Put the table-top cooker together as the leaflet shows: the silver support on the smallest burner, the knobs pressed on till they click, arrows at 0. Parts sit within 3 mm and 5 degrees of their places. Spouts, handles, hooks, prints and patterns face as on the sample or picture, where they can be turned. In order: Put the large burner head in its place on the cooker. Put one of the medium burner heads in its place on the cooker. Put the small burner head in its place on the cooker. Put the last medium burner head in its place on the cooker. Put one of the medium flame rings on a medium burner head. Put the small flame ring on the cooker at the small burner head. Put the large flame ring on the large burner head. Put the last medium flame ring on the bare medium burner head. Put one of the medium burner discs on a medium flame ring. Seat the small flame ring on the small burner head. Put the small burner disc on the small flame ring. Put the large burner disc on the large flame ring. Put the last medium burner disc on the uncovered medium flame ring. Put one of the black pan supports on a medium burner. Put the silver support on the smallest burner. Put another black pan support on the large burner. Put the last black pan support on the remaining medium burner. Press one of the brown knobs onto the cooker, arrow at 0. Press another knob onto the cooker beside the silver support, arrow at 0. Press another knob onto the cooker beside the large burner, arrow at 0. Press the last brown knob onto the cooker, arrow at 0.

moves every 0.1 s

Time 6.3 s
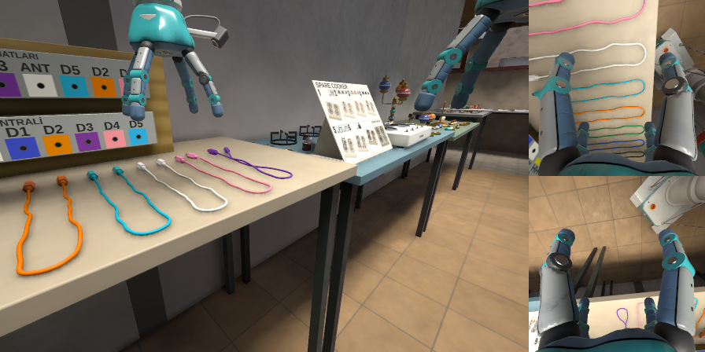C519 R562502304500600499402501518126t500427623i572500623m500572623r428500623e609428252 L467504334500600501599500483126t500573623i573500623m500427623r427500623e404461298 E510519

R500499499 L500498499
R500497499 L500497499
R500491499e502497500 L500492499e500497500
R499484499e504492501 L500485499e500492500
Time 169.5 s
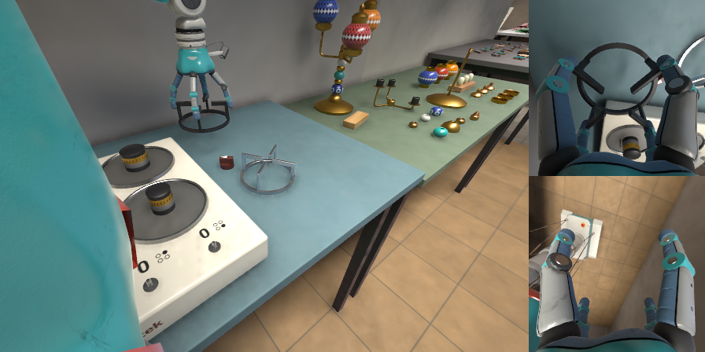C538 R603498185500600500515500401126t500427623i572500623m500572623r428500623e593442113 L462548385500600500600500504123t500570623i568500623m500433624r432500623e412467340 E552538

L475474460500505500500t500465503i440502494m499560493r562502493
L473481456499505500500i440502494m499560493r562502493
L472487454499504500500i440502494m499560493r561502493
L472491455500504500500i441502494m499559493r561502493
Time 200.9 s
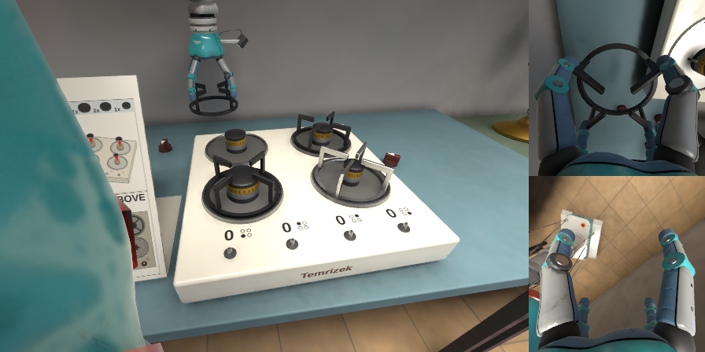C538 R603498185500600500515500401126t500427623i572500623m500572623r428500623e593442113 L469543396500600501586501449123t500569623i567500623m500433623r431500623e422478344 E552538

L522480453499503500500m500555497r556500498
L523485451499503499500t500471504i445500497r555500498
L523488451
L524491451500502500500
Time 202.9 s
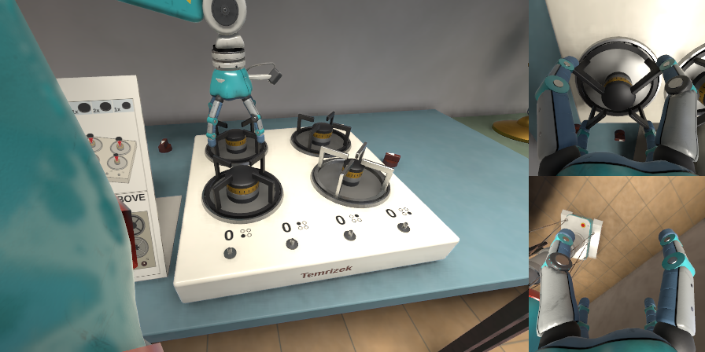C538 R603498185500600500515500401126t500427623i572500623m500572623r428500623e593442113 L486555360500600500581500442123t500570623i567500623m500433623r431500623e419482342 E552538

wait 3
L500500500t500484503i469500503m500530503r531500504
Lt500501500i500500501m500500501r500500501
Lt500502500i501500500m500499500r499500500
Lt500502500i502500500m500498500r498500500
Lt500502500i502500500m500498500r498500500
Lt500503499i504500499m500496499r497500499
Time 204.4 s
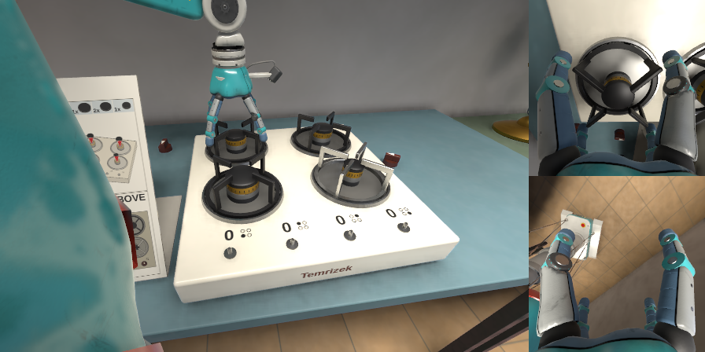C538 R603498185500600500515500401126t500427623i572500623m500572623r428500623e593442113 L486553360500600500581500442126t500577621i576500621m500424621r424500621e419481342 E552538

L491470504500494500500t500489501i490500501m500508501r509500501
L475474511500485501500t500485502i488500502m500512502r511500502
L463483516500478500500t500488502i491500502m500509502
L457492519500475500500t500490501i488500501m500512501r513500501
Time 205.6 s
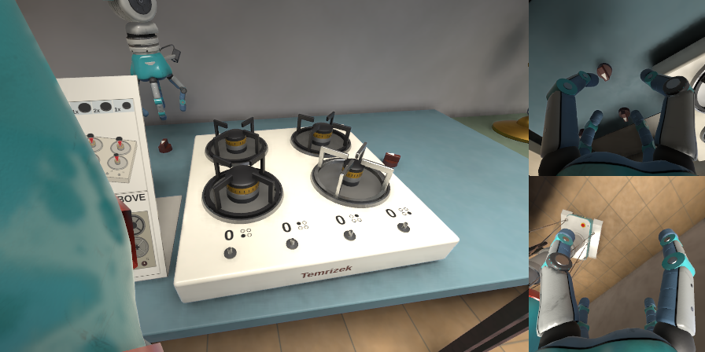C538 R603498185500600500515500401126t500427623i572500623m500572623r428500623e593442113 L438554383500600500591500541070t500546624i538500624m500463623r464500623e405458334 E552538

L476534511500476500500t500491500i495500500m500505500r505500500
L486534505501480500500t500489500i495500500m500504500r504500500
L494525502501486501500t500496499i493500498m500506499r506500499
L498511501500493501500t500485496i476500492m500524492r524500492
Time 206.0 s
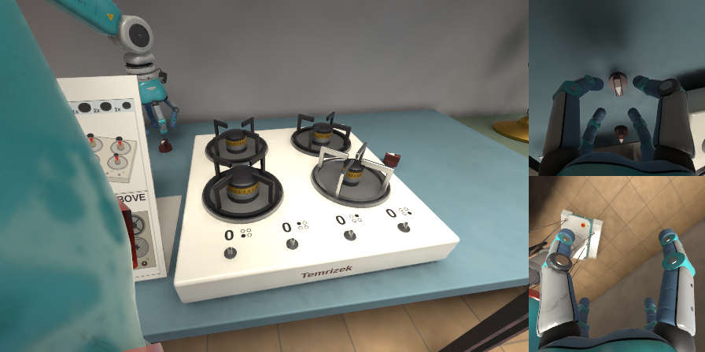C538 R603498185500600500515500401126t500427623i572500623m500572623r428500623e593442113 L432567386500600500577500564053t500536623i530500623m500470623r470500623e404470335 E552538

L500501500t500496500i498500500m500502500r502500500
Lt500487497i487500495m500513495r514500495
Lt500502501i511500503m500488503r489500503
Lt500503501
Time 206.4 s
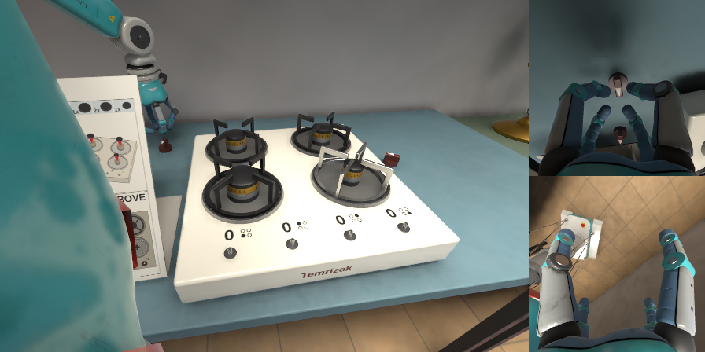C538 R603498185500600500515500401126t500427623i572500623m500572623r428500623e593442113 L432567386500600500577500564038t500528622i523500621m500477621r477500621e404470335 E552538

Lm500489503
hold
hold
hold
L501499500
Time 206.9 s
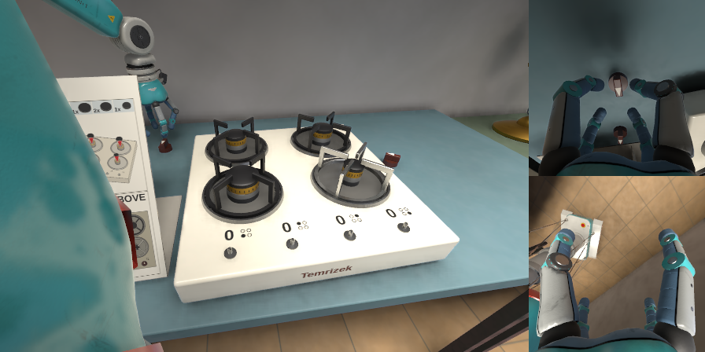C538 R603498185500600500515500401126t500427623i572500623m500572623r428500623e593442113 L432567386500600500577500564049t500531623i531500623m500469623r469500623e404470335 E552538

L501501500i501500500
L501508499
L500515499
L500522500
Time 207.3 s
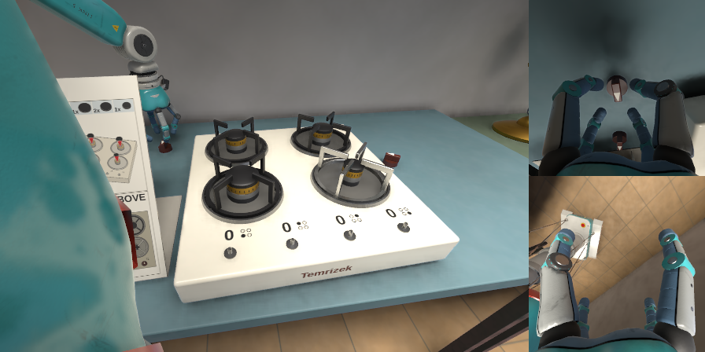C538 R603498185500600500515500401126t500427623i572500623m500572623r428500623e593442113 L433572386500600500577500564049t500531623i532500623m500469623r469500623e404474335 E552538

L500524500t500499500i498500500m500502500r502500500
L500518500t500490497i486500496m500514496r514500496
L500510499t500498500i497500500m500503500r503500500
Lt500489496i484500494m500516494r516500494
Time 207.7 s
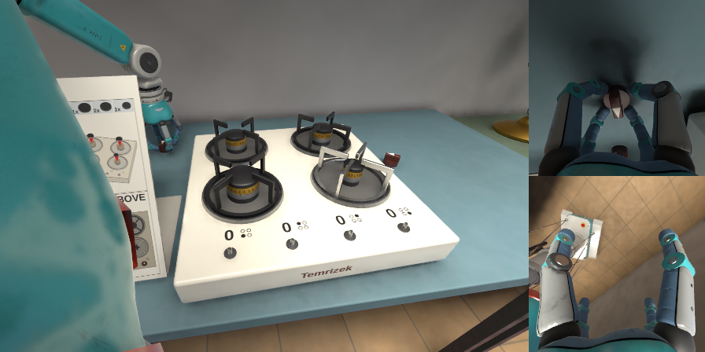C538 R603498185500600500515500401126t500427623i572500623m500572623r428500623e593442113 L433579385500600500577500564037t500526622i524500622m500476622r476500622e406481335 E552538

L499500500t500503502i505500502m500495502r495500502
Lt500501502i504500502m500498502r496500502
Lt500501501i498500501m500501501r501500501
Lt500483492i475500488m500524488r524500488
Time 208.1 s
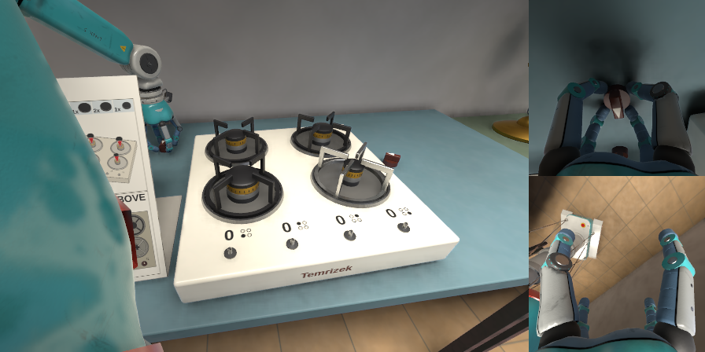C538 R603498185500600500515500401126t500427623i572500623m500572623r428500623e593442113 L433579386500600500577500564034t500525622i523500622m500478622r477500622e406481335 E552538

Lt500499500i500500501m500501500r500500501
Lt500500501i497500500m500502500r503500500
Lt500486494i478500489m500521489r522500489
Lt500473484i462500472m500537473r538500472
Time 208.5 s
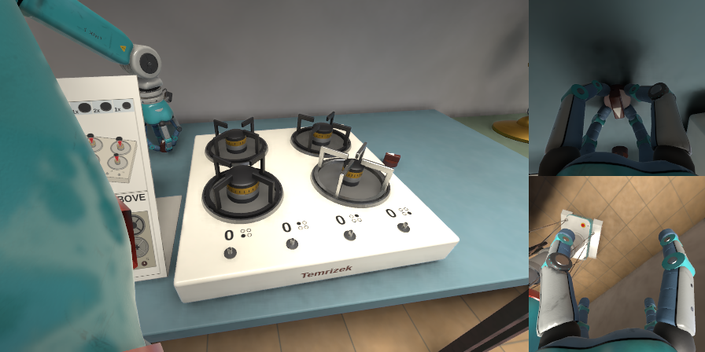C538 R603498185500600500515500401126t500427623i572500623m500572623r428500623e593442113 L433579386500600500577500564027t500521622i521500622m500480622r479500622e406481335 E552538

Lt500470479i459500464m500540465r541500464
Li460500465r540500466
hold
Lt500473481m500539466
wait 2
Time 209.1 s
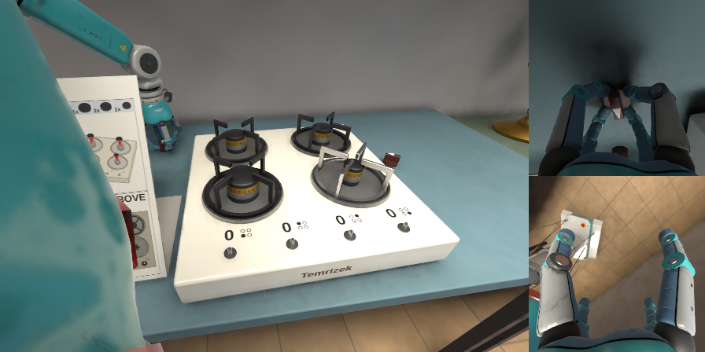C538 R603498185500600500515500401126t500427623i572500623m500572623r428500623e593442113 L433579386500600500577500564026t500520621i520500621m500481621r480500621e406481335 E552538

L500482500500501499500
L501464499500504499500
L504452496500515500500
L510449493500526500500
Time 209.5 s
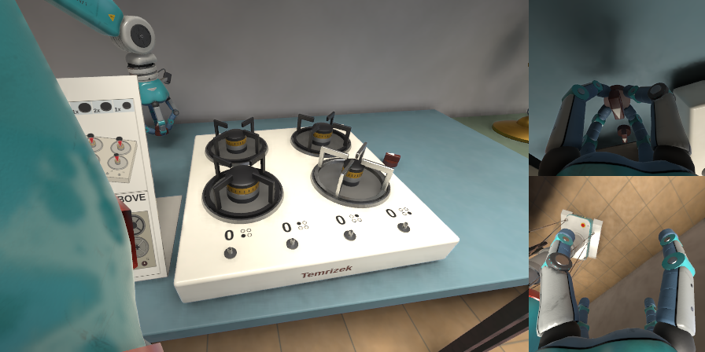C538 R603498185500600500515500401126t500427623i572500623m500572623r428500623e593442113 L434564385500600500586500551026t500520621i520500621m500481621r480500621e404470335 E552538

L520454487500531500500
L530462480500531500500
L537470476500531500500
L541476473499531500500
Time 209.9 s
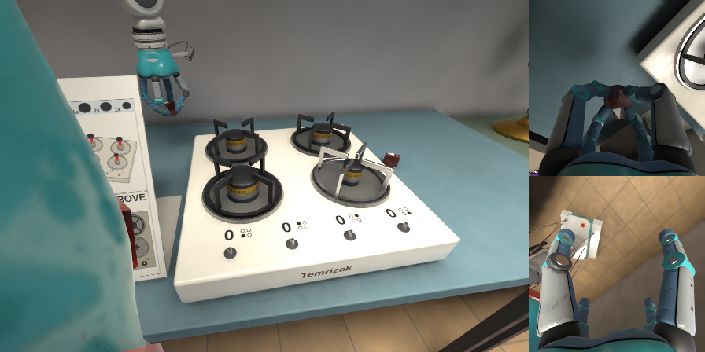C538 R603498185500600500515500401126t500427623i572500623m500572623r428500623e593442113 L448549375500600501600500505026t500520621i520500621m500481621r480500621e405455333 E552538

L542482472499531499500
L543487471500531499500
L545492470500532500500
L544496468499532500500
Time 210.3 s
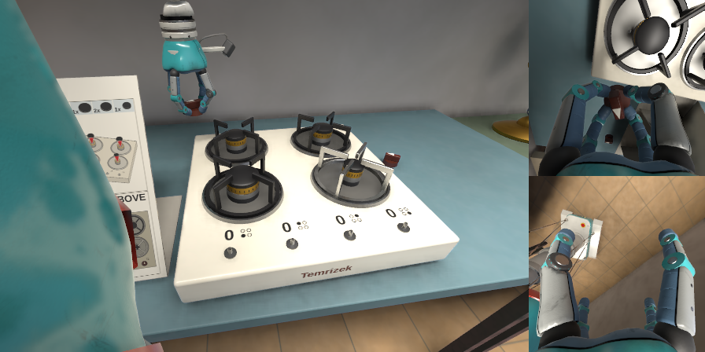C538 R603498185500600500515500401126t500427623i572500623m500572623r428500623e593442113 L467544362500600501591500458026t500520621i520500621m500481621r480500621e407458335 E552538

L543499467499531499500
L541499465500531499500
L540499463500531500500
L539499462500531500500
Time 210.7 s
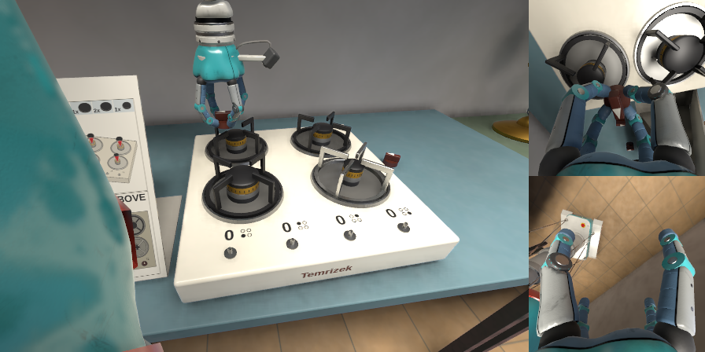C538 R603498185500600500515500401126t500427623i572500623m500572623r428500623e593442113 L485544347500600501561500421026t500520621i520500621m500481621r480500621e413473340 E552538

L538499461500531500500
L538499461499531500500i460499466r540499466
L538499461499531499500i460499466r540499466
L538499461500531499500t500473482i460499466r540499466
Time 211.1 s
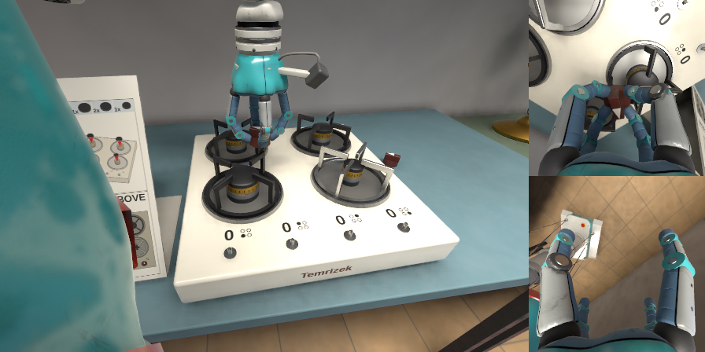C538 R603498185500600500515500401126t500427623i572500623m500572623r428500623e593442113 L502544329500600500517500402026t500520621i520500621m500481621r480500621e429487345 E552538

L538499461500531500500i460499466r540499466
L538498461500531500500i460499466r540499466
L538499461500531499500i460498466r540498466
L537501461500531499500i460498466r540498466
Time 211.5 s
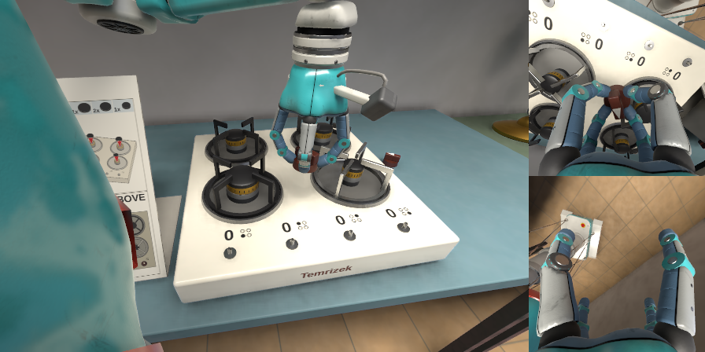C538 R603498185500600500515500401126t500427623i572500623m500572623r428500623e593442113 L519544312501600500470501405026t500520621i520500621m500481621r480500621e452496345 E552538

L536506462500531500500i460498466r540498466
L534512465500531500500i460498466r540498466
L526520474500528500500i460498466r540498466
L515525483499523500500i460498466r540498466
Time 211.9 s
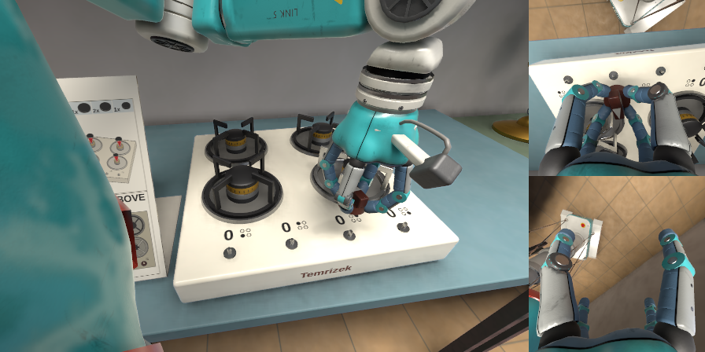C538 R603498185500600500515500401126t500427623i572500623m500572623r428500623e593442113 L533552299500600501432500427026t500520621i520500621m500481621r480500621e472501340 E552538

L506517492499513499500i460498466r540498466
L501505498i460498465r540498466
Li460498465r540498466
Li460498465r540498466
L499500500i460498465r540498466
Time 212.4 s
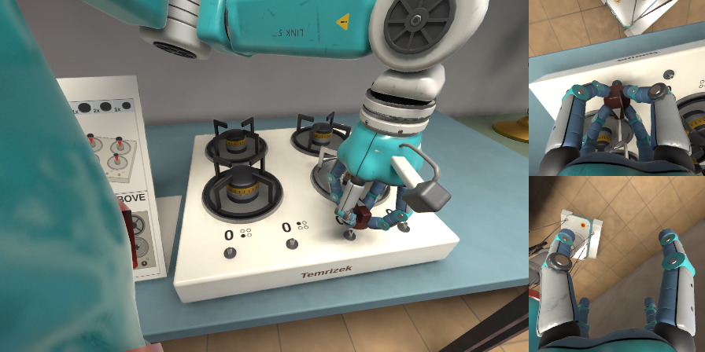C538 R603498185500600500515500401126t500427623i572500623m500572623r428500623e593442113 L534555298500600500426500432026t500520621i520500621m500481621r480500621e474503339 E552538

L499506500i460498465r540498466
L499511500500499500500i460498465r540498465
L499511499i460498465r540498465
L499509499i460498465r540498465
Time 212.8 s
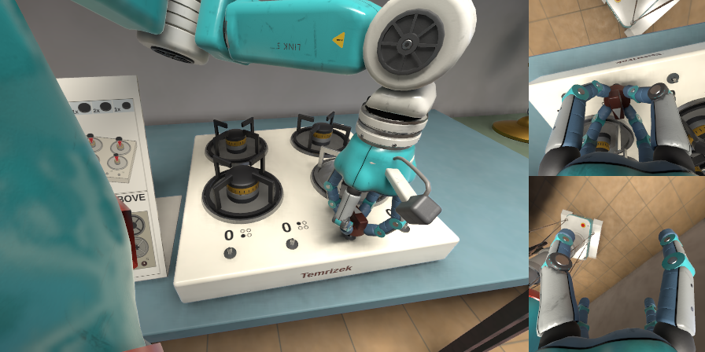C538 R603498185500600500515500401126t500427623i572500623m500572623r428500623e593442113 L533559298500600500427500432026t500520621i520500621m500481621r480500621e473505338 E552538

L500507500i460498465r540498465
L500506500i460498465r540498465
L500505499i460498465r540498465
L499505499i460498465r540498465
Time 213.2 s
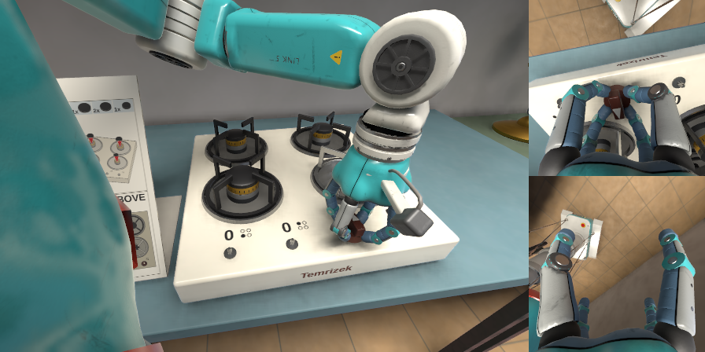C538 R603498185500600500515500401126t500427623i572500623m500572623r428500623e593442113 L534562298500600500427500432026t500520621i520500621m500481621r480500621e473506337 E552538

Li460498465r540498465
L499500500i460498465r540497465
Li460497465r540497465
Li460497465r540497465
Li460497465m500540466r540497465
L499502500501501500500i460497465r540497465
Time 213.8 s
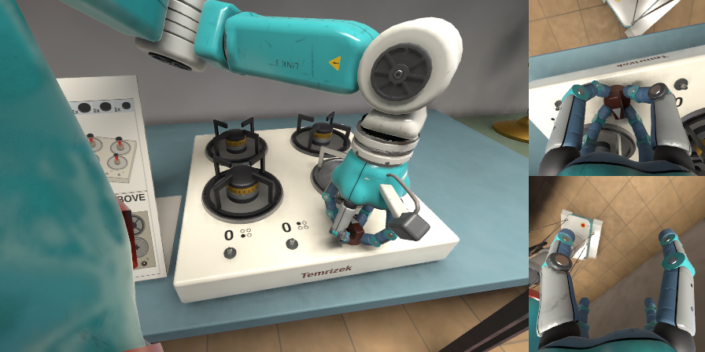C538 R603498185500600500515500401126t500427623i572500623m500572623r428500623e593442113 L534563298500600500427500432026t500520621i520500621m500481621r480500621e472507337 E552538

L499506500501503500500t500474483i460497465r540497466
L499509500500503501500i460497466r540497466
L499513500i461497466r540497465
L499513500t500472480i461500467m500539467r539500467
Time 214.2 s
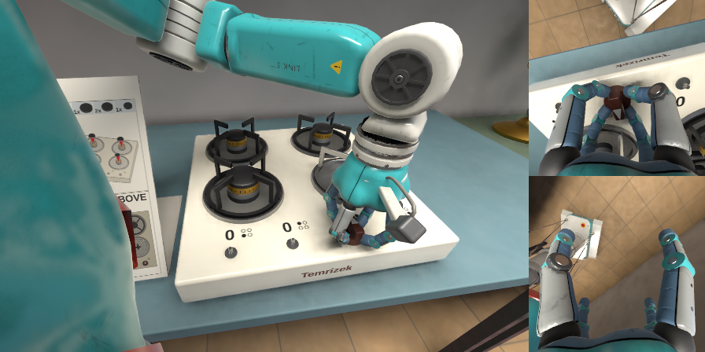C538 R603498185500600500515500401126t500427623i572500623m500572623r428500623e594442113 L534564298501600501425501434026t500520621i519500621m500481621r480500621e473507337 E552538

hold
L499507500
L499502500
L499499500
